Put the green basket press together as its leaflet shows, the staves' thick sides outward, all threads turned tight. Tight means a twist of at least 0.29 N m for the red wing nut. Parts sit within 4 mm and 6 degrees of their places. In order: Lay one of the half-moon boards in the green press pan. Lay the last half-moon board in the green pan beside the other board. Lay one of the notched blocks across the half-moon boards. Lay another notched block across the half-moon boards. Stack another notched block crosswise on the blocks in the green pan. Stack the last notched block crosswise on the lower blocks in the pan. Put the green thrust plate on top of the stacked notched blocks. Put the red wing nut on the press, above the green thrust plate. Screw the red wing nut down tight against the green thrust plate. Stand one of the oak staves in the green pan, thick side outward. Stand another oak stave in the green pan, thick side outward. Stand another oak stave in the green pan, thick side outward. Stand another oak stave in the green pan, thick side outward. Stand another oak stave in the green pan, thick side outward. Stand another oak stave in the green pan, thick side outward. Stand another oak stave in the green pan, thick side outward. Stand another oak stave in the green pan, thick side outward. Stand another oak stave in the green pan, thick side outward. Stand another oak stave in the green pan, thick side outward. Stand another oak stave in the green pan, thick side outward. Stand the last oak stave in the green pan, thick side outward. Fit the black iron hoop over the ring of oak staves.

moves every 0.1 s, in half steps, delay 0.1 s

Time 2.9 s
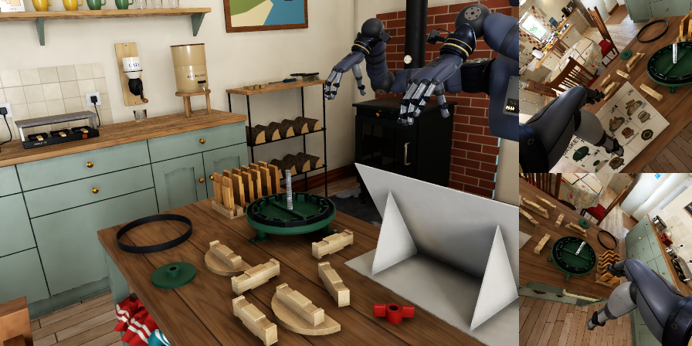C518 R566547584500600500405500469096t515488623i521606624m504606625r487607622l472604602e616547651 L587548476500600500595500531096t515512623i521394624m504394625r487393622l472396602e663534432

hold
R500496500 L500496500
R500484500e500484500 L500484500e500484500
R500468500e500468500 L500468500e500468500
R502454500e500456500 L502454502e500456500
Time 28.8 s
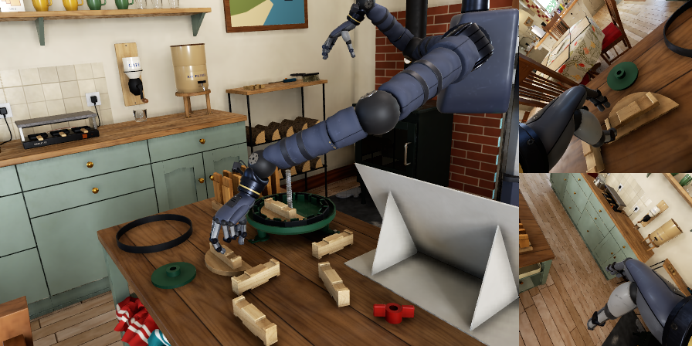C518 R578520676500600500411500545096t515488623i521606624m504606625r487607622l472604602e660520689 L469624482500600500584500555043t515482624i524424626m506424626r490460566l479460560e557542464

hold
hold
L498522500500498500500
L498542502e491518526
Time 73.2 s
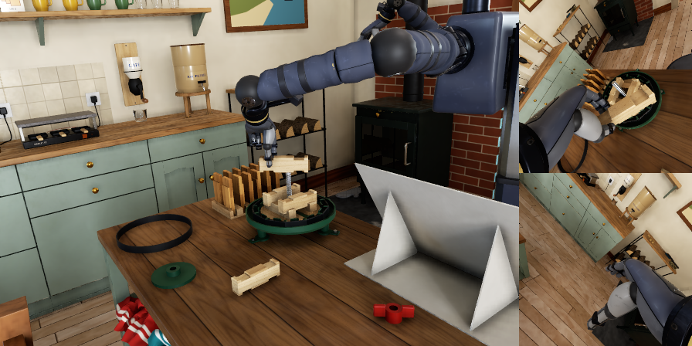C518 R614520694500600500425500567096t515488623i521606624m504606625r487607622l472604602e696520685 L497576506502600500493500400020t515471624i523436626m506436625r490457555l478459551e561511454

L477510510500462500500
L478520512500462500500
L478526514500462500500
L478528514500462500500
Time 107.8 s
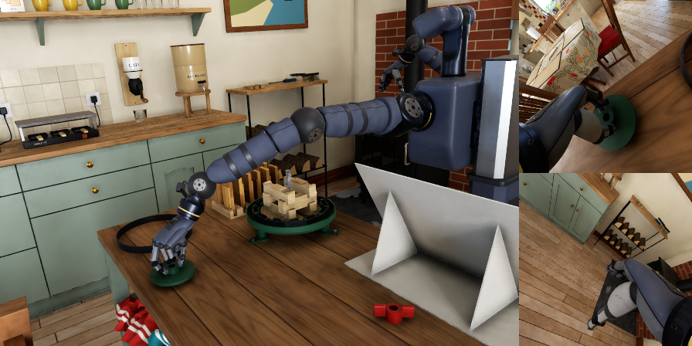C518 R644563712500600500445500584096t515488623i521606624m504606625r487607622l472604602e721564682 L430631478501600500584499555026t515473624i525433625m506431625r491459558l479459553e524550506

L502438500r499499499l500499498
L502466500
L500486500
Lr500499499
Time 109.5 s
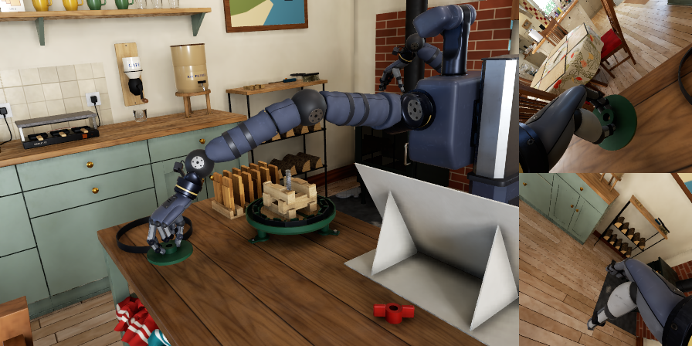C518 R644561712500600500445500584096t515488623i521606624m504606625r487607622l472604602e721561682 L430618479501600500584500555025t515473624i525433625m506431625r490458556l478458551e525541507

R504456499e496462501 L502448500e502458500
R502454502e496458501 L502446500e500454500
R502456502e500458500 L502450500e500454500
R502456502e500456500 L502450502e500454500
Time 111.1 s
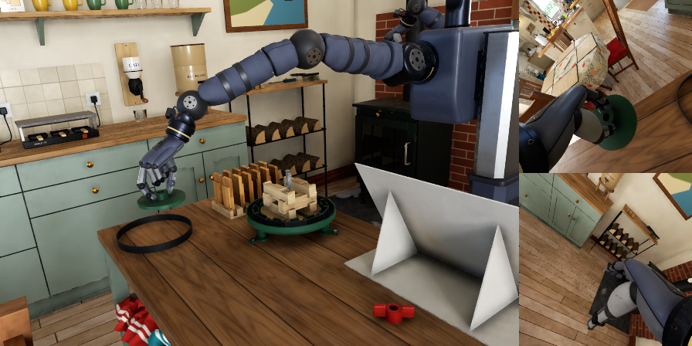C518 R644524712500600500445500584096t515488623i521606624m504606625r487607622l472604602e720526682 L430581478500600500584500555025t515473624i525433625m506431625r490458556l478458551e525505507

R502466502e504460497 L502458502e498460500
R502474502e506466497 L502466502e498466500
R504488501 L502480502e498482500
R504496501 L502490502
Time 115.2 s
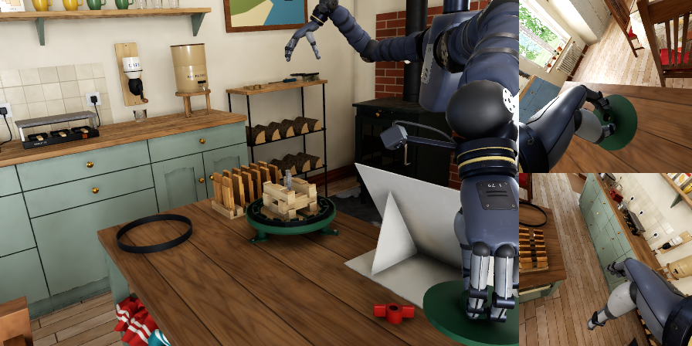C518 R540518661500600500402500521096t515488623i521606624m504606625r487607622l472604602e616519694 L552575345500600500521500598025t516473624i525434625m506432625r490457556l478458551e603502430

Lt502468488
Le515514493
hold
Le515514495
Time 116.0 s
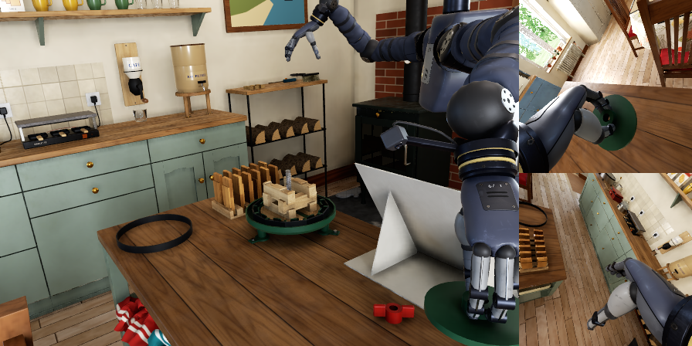C518 R540518661500600500402500521096t515488623i521606624m504606625r487607622l472604602e616519694 L552575345500600500521500598025t514473624i524434625m506432625r490457556l478458551e609507428

hold
Le510510498
hold
Le508512497
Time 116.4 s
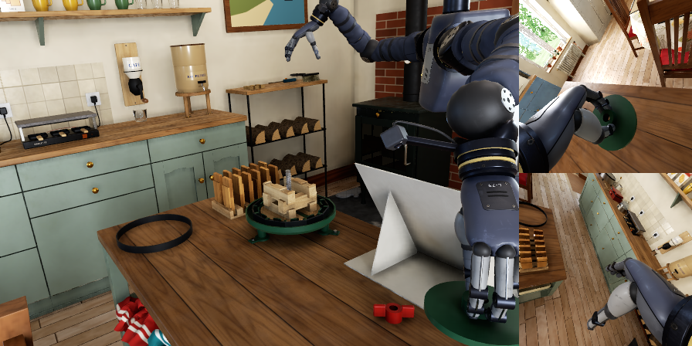C518 R540518661500600500402500521096t515488623i521606624m504606625r487607622l472604602e616519694 L552575345500600500521500598025t514473624i524434625m506432625r490457556l478458551e610509427

hold
Le508512497
hold
Lt505468488e506510497
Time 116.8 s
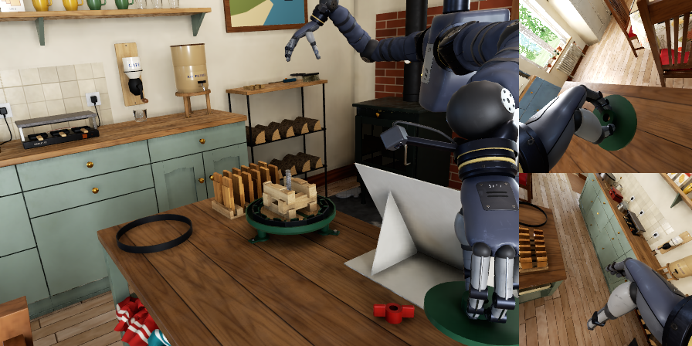C518 R540518661500600500402500521096t515488623i521606624m504606625r487607622l472604602e616519694 L552575345500600500521500598025t514473624i524434625m506432625r490457556l478458551e611512427

hold
Le506510497
hold
hold
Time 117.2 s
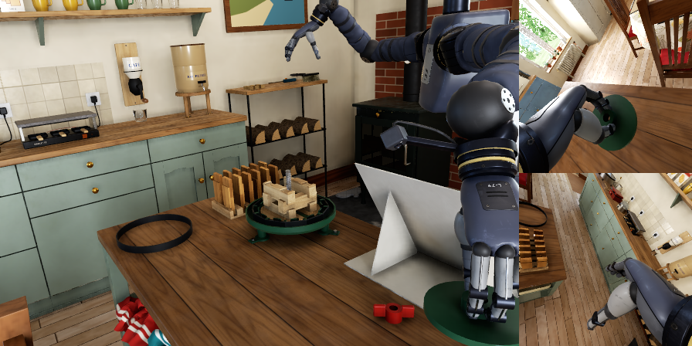C518 R540518661500600500402500521096t515488623i521606624m504606625r487607622l472604602e615519694 L552575345500600500521500598025t515474624i524434625m506432625r490457556l478458551e612514427

hold
hold
L486494523500504500500
L468494546500510500500
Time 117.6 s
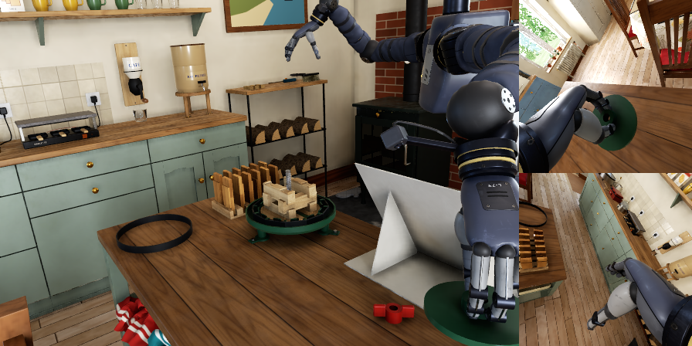C518 R540518661500600500402500521096t515488623i521606624m504606625r487607622l472604602e615519694 L552575345500600500521500598025t515473624i525434625m506432625r490457556l478458551e613513427

L452492570500516500500
L444492583500518500500
L439492590500520500500
L438494593500520500500
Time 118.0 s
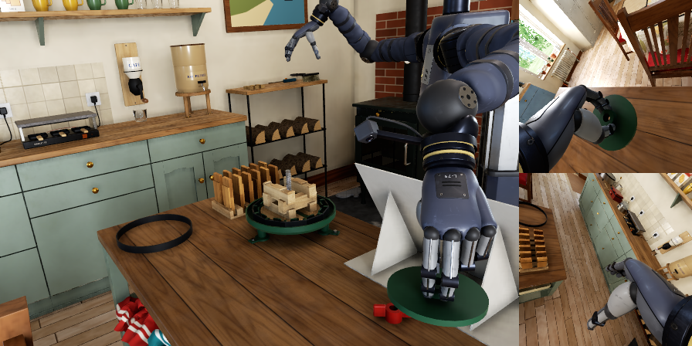C518 R540518661500600500402500521096t515488623i521606624m504606625r487607622l472604602e615519694 L540575360500600500532500595025t515473624i524434625m506432625r490457556l478458551e616512426

L437494591500520500500
L437494591500520500500
L444494594500520500500
L448496597500520502500
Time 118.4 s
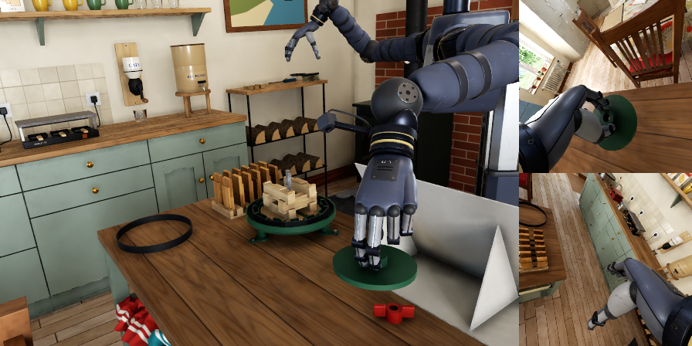C518 R540518661500600500402500521096t515488623i521606624m504606625r487607622l472604602e615519694 L527575379501600500546500589025t515473624i524434625m506432625r490457556l478458551e613512427

L457498601500520502500
L466500606502520500500
L473502607502520500500
L475504606500520500500
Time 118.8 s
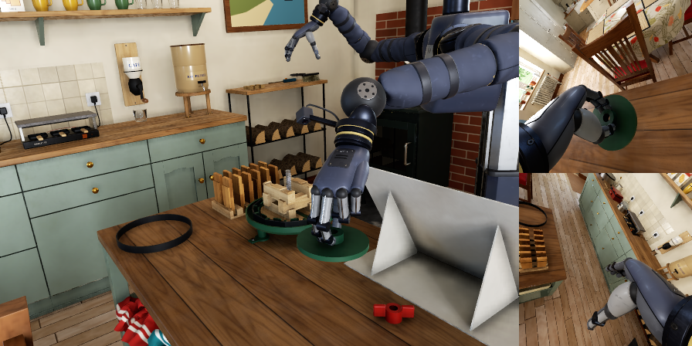C518 R540518661500600500402500521096t515488623i521606624m504606625r487607622l472604602e615519694 L518576400500600500558500581025t515473624i524434625m506432625r490457556l478458551e612513427

L477504608500520500500
L481504607500520500500
L481504607500520500500
L481504609502520500500
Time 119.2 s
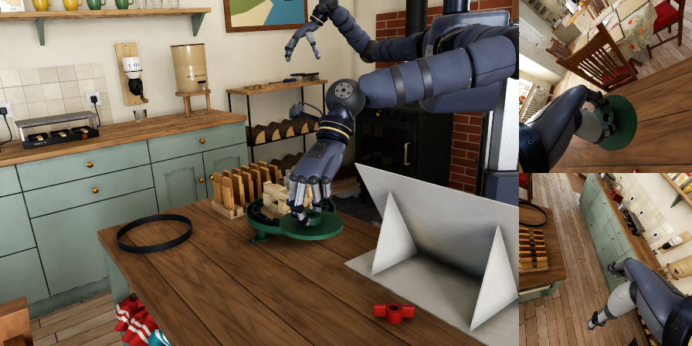C518 R540518661500600500402500521096t515488623i521606624m504606625r487607622l472604602e615519694 L512578423500600499570500572025t515473624i524434625m506432625r490457556l478458551e608514428

L481504609502520500500
L481504607500520500500
L483504607500520500500e459510511
Re505496503 L485502608500520500500e456506516
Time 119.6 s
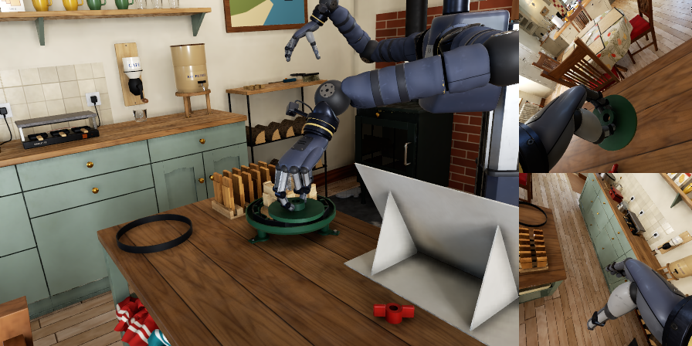C518 R540518661500600500402500521096t515488623i521606624m504606625r487607622l472604602e615519694 L507581446500600500580500560025t515473624i524434625m506432625r490457556l478458551e600517430

L487502610500520500500e452508517
L492502611500520500500e453512519
L497498608500520502500e457512520
L504496609502520500500e455508522
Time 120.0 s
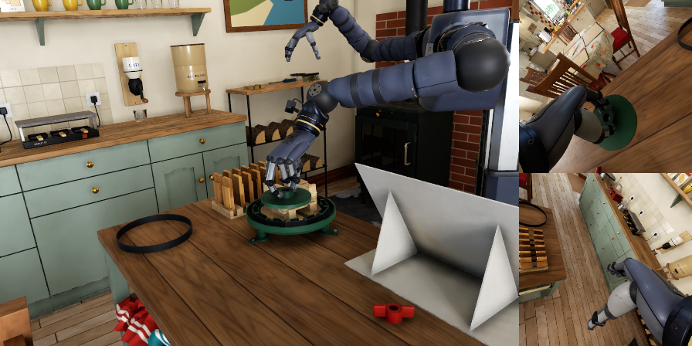C518 R540519662500600500402500521096t515488623i521606624m504606625r487607622l472604602e615519694 L505582469500600499588500548025t515473624i524434625m506432625r490457556l478458551e590519434

L512496610502520500500
L514494609500520500500
L516496609500520500500
L516496609500520500500
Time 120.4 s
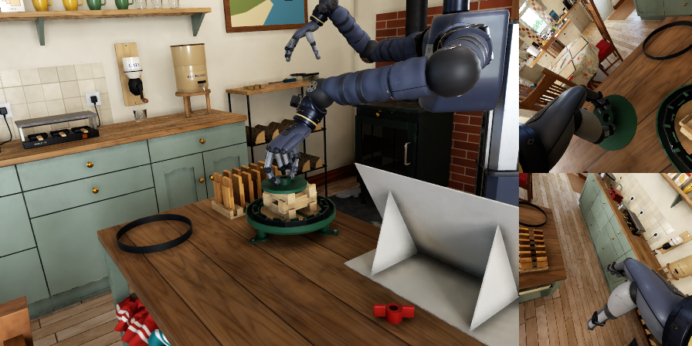C518 R540518661500600500402500521096t515488623i521606624m504606625r487607622l472604602e615519694 L506582492500600500594500535025t515473624i524434625m506432625r490457556l478458551e579522440

L516496609500520500500
L516494609500520500500
L516494609500520500500e445510553
L515494607500520500500e447508554
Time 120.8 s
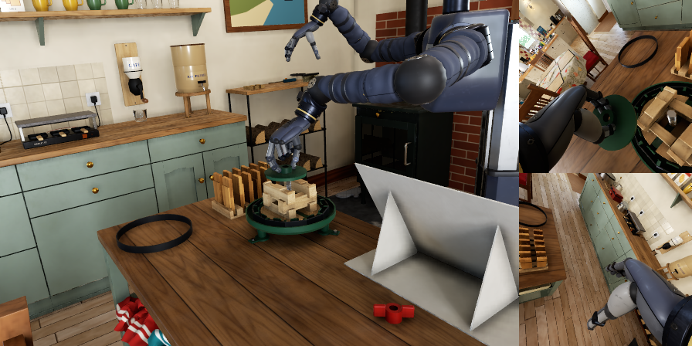C518 R540518662500600500402500521096t515488623i521606624m504606625r487607622l472604602e615519694 L509582516500600500598500520025t515473624i524434625m506432625r490457556l478458551e567525450

L515496603500520502500e450510560
L514500591500516500500e457510555
L509510563502512500500e471512544
L506518531e487510521
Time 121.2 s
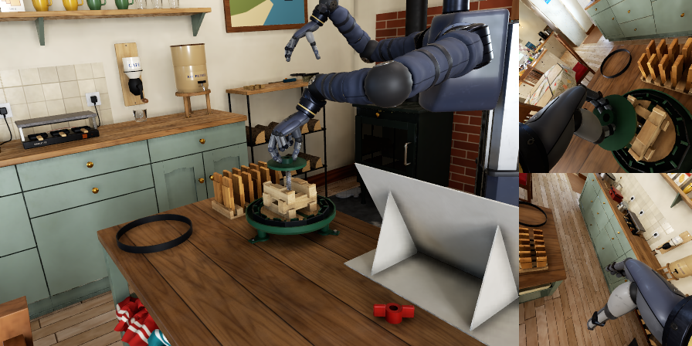C518 R540519662500600500402500521096t515488623i521606624m504606625r487607622l472604602e615519694 L511583537500600499600500507025t515473624i525434625m506432625r490457556l478458551e558528461

L504514509
hold
hold
L502496500
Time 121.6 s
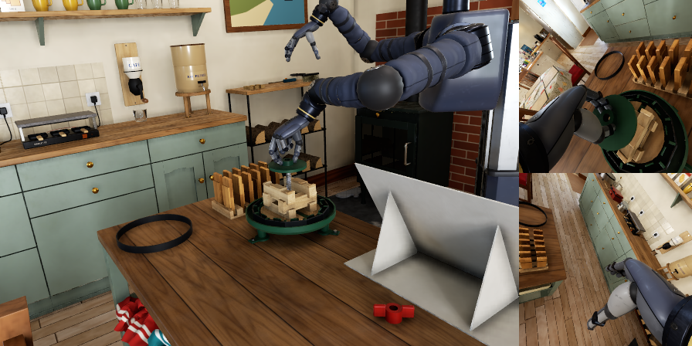C518 R540518661500600500402500521096t515488623i521606624m504606625r487607622l472604602e615519694 L512586539500600500600500506025t515473624i525434625m506432625r490457556l478458551e558529462

hold
hold
hold
hold
L502494498
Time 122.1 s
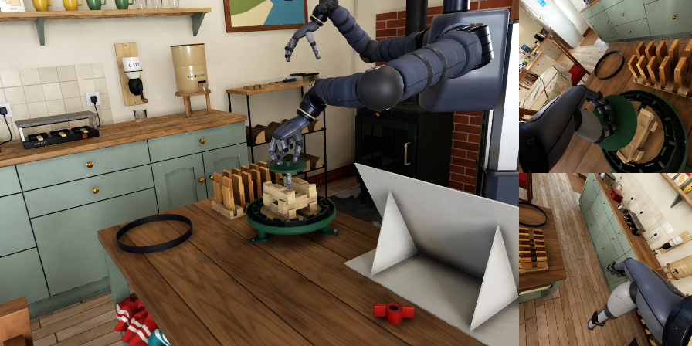C518 R540519662500600500402500521096t515488623i521606624m504606625r487607622l472604602e615519694 L512586539500600500600500506025t515473624i525434625m506432625r490457556l478458551e558529462

hold
Lt503468488m499517492
L502496500
hold
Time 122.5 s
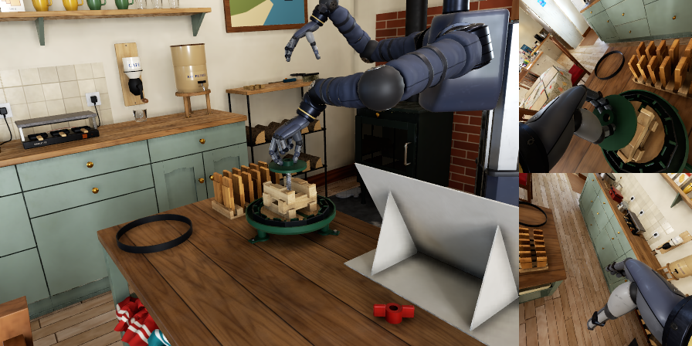C518 R540519662500600500402500521096t515488623i521606624m504606625r487607622l472604602e615519694 L512586539500600500600500506025t515473624i524434625m506432625r490457556l478458551e558529462

hold
L502500500496500501500
L504506501494500501500
L502510502
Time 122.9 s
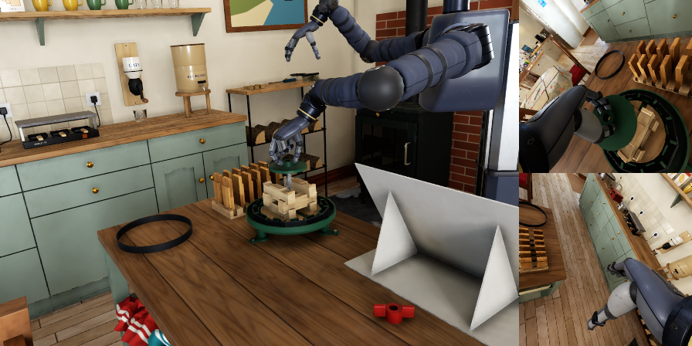C518 R540519662500600500402500521096t515488623i521606624m504606625r487607622l472604602e615519694 L512588539500600498600500506025t515474624i524434625m506432625r490457556l478458551e558529463

L502510502
L502516500
L502522500
L502526500
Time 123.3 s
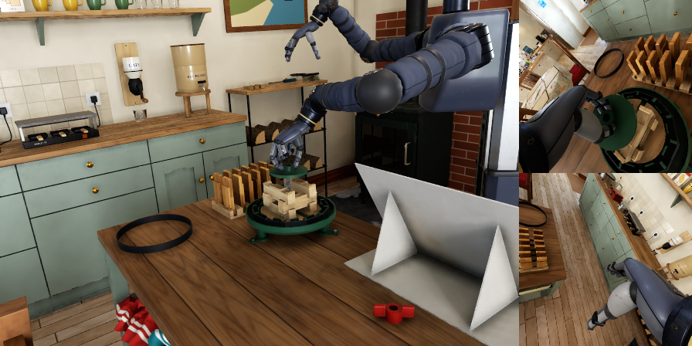C518 R540519662500600500402500521096t515488623i521606624m504606625r487607622l472604602e615519694 L512592539500600498600500506025t515473624i524434625m506432625r490457556l478458551e558532463

L502528500
L502528500
L502524500
L502514500
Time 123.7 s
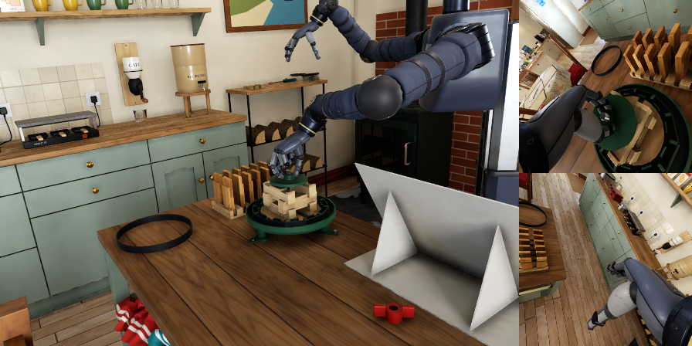C518 R540519662500600500402500521096t515488623i521606624m504606625r487607622l472604602e615519694 L512599539500600498600500506025t515473624i524434625m506432625r490457556l478458551e558535464

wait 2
L502500500t501483496i498508498m500509497
L502498500t500501500i500501500m500501500
L502496500t500501500i500499500m500499500
L502496500t500502500i500498500m500498500
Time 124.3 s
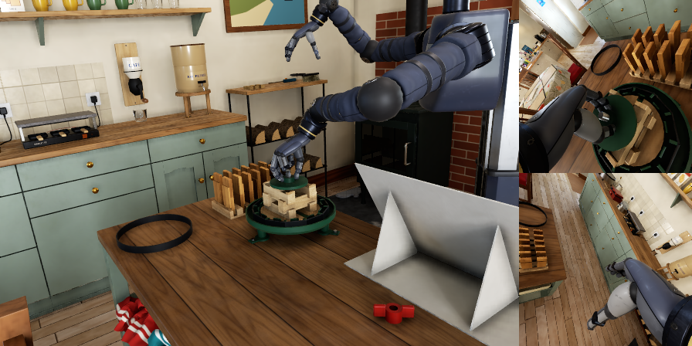C518 R540519662500600500402500521096t515488623i521606624m504606625r487607622l472604602e615519694 L512599539500600498600500506029t515476624i525433625m506431625r490457556l478458551e558535464

Lt500503500i500497500m500497500
Lt500509500i500492500m500492500r500501502l500501501
Lt500511500i500488500m500488500r500500504l500502505
Li499491500m500492500r500501505l500501504
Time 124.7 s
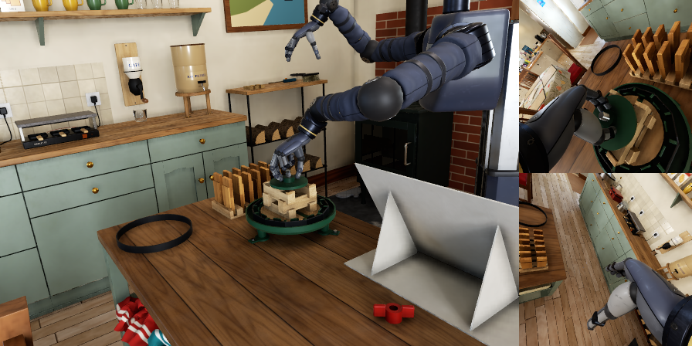C518 R540518662500600500402500521096t515488623i521606624m504606625r487607622l472604602e615519694 L512599539500600498600501506044t515483624i525424625m506422626r490457558l478459552e558535464

Lt500504500m500497500r500501503l501502504
Lr500503504l501501504
Lr500502504l501501504
L500500500
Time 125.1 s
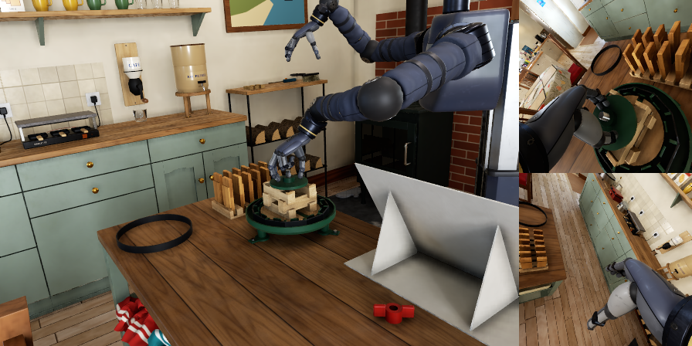C518 R540518662500600500402500521096t515488623i521606624m504606625r487607622l472604602e615519694 L512599539500600498600501506052t515487624i524420625m506419626r490460563l479461558e558535464

Lr500500502
Lr500500502l500500501
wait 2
L500480500
L499464496500502500500
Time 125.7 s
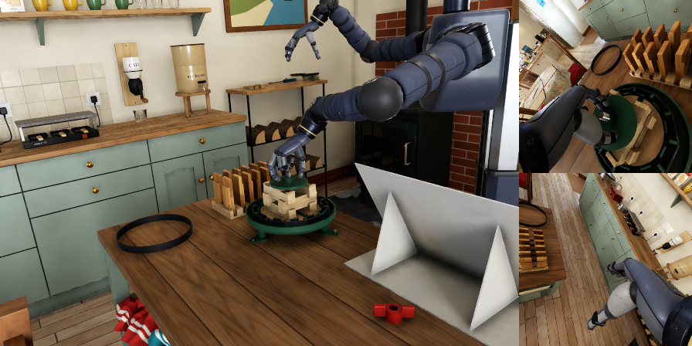C518 R540518662500600500402500521096t515488623i521606624m504606625r487607622l472604602e615519694 L512599539500600498600500506052t515487624i524420625m506419626r490460566l479461560e558535464

L493466475500510500500e513470469
L486480448500520498500
L477490421500528500500
L475496405502534500500
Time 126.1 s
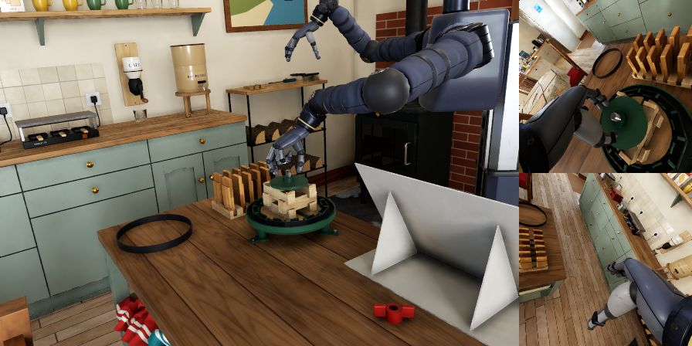C518 R540519662500600500402500521096t515488623i521606624m504606625r487607622l472604602e616519694 L510593532500600497600500495052t515487624i524420625m506419626r490460566l479461560e564529454

L473500397502538500500
L473500397500538500500
L478502400500538500500
L484504401502538500500
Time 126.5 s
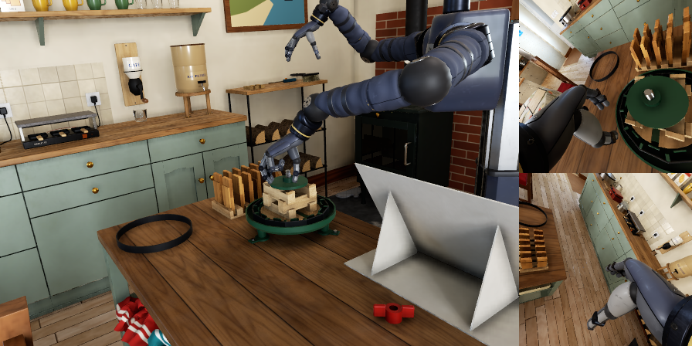C518 R540518661500600500402500521096t515488623i521606624m504606625r487607622l472604602e616519694 L505593510500600498595500468052t515487624i524420625m506419626r490460566l479461560e578523441

L496512401502538500500
L506518401500538500500
L517522403500536500500
L524526406500536500500
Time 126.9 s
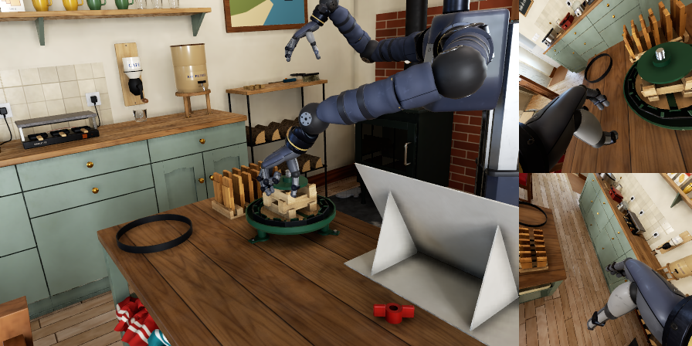C518 R540518662500600500402500521096t515488623i521606624m504606625r487607622l472604602e616519694 L505595489499600499583500444052t515487624i524420625m506419626r490460566l479461560e589521434

L528528408500538500500
L532528407500538500500
L534528408500538500500
L537530410500540500500
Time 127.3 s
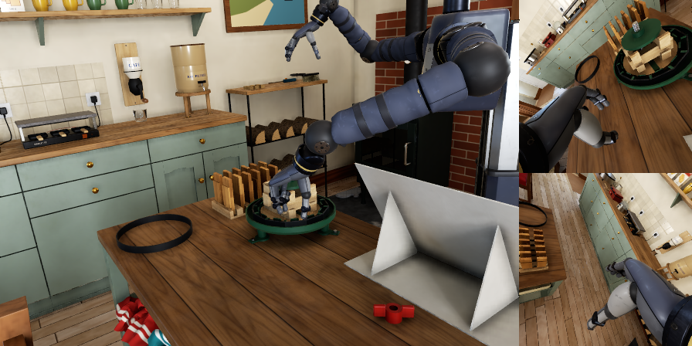C518 R540518662500600500402500521096t515488623i521606624m504606625r487607622l472604602e615519694 L511601468499600499565500424052t515487624i524420625m506419626r490460566l479461560e595520432

L539530414502540500500
L543530415502538500500
L553532421500538500500
L562532428498538500500
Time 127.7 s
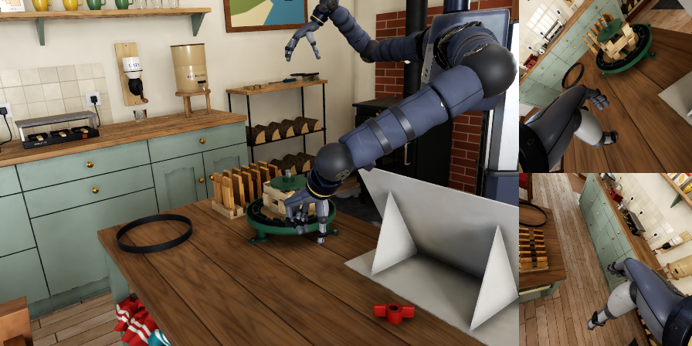C518 R540518662500600500402500521096t515488623i521606624m504606625r487607622l472604602e615519694 L520608450499600500541501409052t515487624i524420625m506419626r490460566l479461560e596522431

L571532432498538498500
L576532435500538498500
L578534439500538498500
L578534439500538498500
